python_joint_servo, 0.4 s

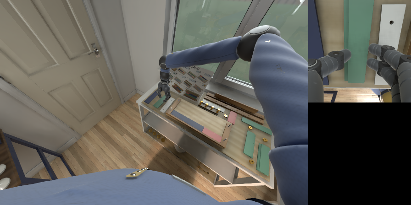R joints 97 7 -118 86 -63 9 -74, 781 87 803, -1 0 -100, -44 -90 0, 30, tips 0 -27 177, 15 26 178, -15 25 178. Torso joints 693. Base. Camera 133 15 1504, 63 15 -76, 23 -97 0
arm.servo_j([1.692, 0.122, -2.065, 1.503, -1.098, 0.154, -1.294])
arm.gripper.move(0.030)
arm.move_thumb(0.000, -0.027, 0.177)
arm.move_index(0.015, 0.026, 0.178)
arm.move_middle(-0.015, 0.025, 0.178)
torso.move(0.693)
base.move(0.000, 0.000, 0.000)

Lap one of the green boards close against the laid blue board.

arm.servo_j([1.666, 0.117, -2.075, 1.485, -1.083, 0.136, -1.293])
arm.gripper.move(0.025)
arm.move_thumb(0.000, -0.022, 0.177)
arm.move_index(0.015, 0.021, 0.178)
arm.move_middle(-0.015, 0.021, 0.178)
